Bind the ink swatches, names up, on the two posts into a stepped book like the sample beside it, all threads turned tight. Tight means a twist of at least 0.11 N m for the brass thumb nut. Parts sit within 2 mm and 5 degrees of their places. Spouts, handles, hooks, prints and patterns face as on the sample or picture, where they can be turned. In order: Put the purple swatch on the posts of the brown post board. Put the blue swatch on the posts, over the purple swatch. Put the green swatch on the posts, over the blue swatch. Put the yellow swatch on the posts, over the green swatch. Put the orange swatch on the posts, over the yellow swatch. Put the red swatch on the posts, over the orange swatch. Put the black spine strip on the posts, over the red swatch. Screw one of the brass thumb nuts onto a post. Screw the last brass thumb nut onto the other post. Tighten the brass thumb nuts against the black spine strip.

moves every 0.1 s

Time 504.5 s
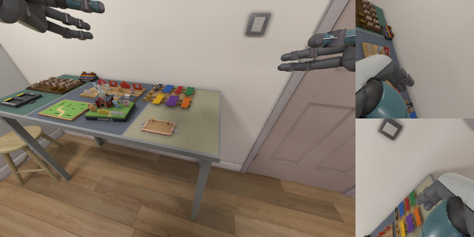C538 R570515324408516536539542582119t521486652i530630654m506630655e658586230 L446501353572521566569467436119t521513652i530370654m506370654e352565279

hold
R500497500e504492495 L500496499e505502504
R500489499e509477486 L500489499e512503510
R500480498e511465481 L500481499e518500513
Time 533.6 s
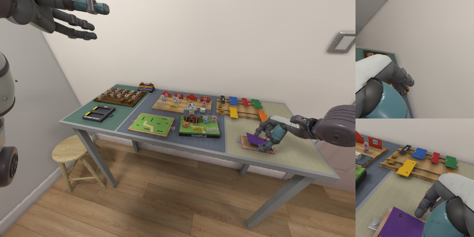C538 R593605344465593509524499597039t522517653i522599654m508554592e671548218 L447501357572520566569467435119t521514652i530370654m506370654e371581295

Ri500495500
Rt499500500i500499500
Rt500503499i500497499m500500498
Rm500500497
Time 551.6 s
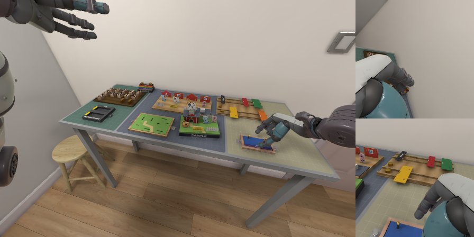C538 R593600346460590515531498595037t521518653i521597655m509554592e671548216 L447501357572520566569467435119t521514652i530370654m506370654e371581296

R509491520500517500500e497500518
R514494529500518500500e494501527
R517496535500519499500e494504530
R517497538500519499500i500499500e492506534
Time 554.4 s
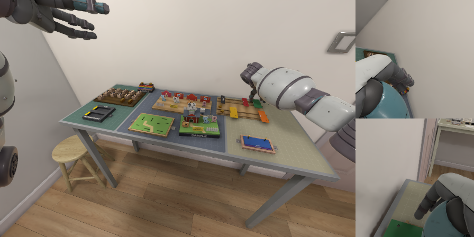C538 R631604426511590541597500474034t521520653i521595654m509554592e619556298 L447501357572520566569467435119t521514652i530370654m506370654e371581296

R500512500t500504500i500496500m500501500
R500507500t500499500i500501500m500500501
hold
Rt500499500
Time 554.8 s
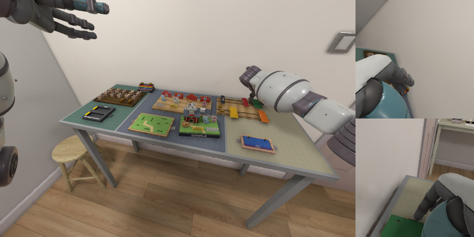C538 R631607426511590541596500474032t522522653i522594654m509554593e619558298 L447501357572520566569467435119t521514652i530370654m506370654e371581296

hold
Rt499501500i500499500
Rt499505500i500496500
hold
Ri500496500
Ri500498500m500500499
Rt500502500i500498500m500500497
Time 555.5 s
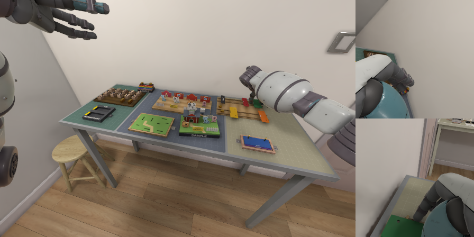C538 R630607426511590541597500474026t522526653i522590654m509554593e619558298 L447501357572520566569467435119t521514652i530370654m506370654e371581296

R500499500i500498500m500500497
R500492500t500503500i500498500m500500497e502493499
R500484499500499500500i500497500m500500497e505489498
R498480494500492500500t500503500
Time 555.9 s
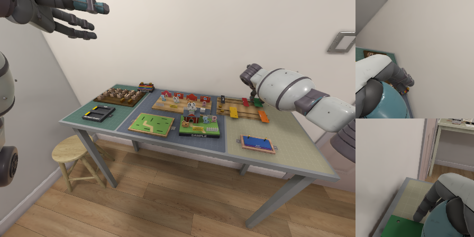C538 R630603426511590542597500474025t522527653i522589655m509554589e620556297 L447501357572520566569467435119t521514652i530370654m506370654e371581295

R495483487500485500500t500503499
R492486476500482500500t500504499i501496499m500500499
R488489468500481501500e544498462
R485492462500480501500e543499459
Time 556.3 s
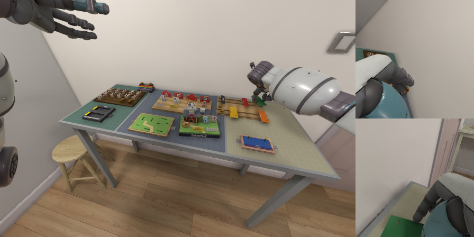C538 R626597417501590543600499499024t522527653i522588654m509554587e635554285 L447501357572520566569467435119t521514652i530370654m506370654e370581295

R483494460499480501500i500497500e539498458
R482497459499481501500e535498458
R482498459500481501500e532499458
R482499459499481501500e529498458
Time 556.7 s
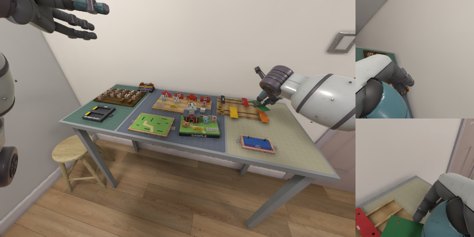C538 R618595399490590542596499527024t522527653i522589655m509554587e651554267 L447501357572520566569467435119t521514652i530370654m506370654e371581295

R482499459499480501500e526497459
R482500460499480501500e523497460
R482501460499481501500e521497460
R482501460499481502500e519495460
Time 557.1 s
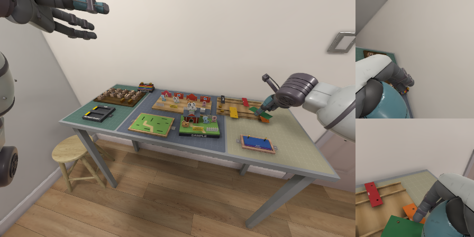C538 R610594381479590537585499553024t522527653i522589655m509554587e661552250 L447501357572520566569467435119t521514652i530370654m506370654e371581296

R482502459499480502500e517494460
R482502460500480501500
R482503460500481501500
R482504460499481501500
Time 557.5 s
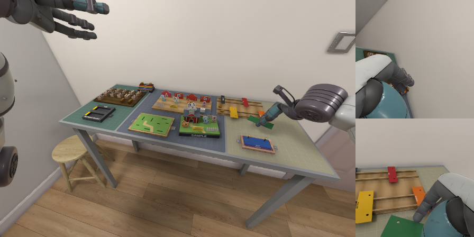C538 R602595364469590529567499575024t522527653i522589655m509554587e668551233 L447501357572520566569467435119t521513652i530370654m506370654e371581296

R483505462499480501500
R485506467499480501500
R488506474500481501500
R491506482500481501500
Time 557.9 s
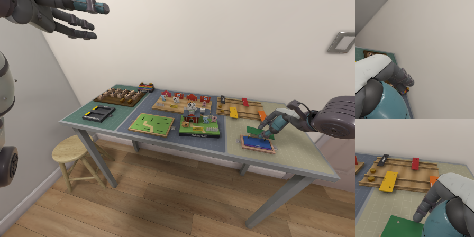C538 R595597349462591519543499590024t522527653i522589655m509554587e671549220 L447501357572520566569467435119t521514652i530370654m506370654e371581296

R495507489499482501500
R498505495499488501500
hold
hold
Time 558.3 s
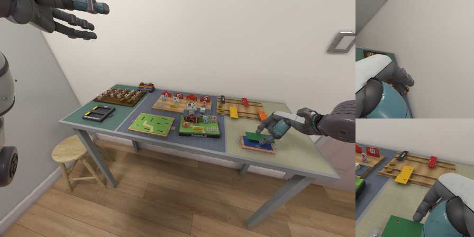C538 R593599345459591511526500596024t522527653i522589655m509554587e671548216 L447501357572520566569467435119t521514652i530370654m506370654e370581295

hold
R499500500502501500500
R499502500503501500500
R499503500
